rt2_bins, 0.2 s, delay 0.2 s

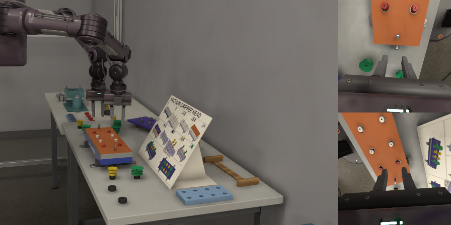R 486 -151 175, 0 0 -100, 96 -27 0, 32. L 466 147 133, 1 0 -100, -100 3 -1, 32. Base. Camera 54 -1856 640, 35 91 -23, 94 -35 4

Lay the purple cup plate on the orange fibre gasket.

0 128 128 128 128 128 128 182 128 128 128 128 128 128 181 144 128 135
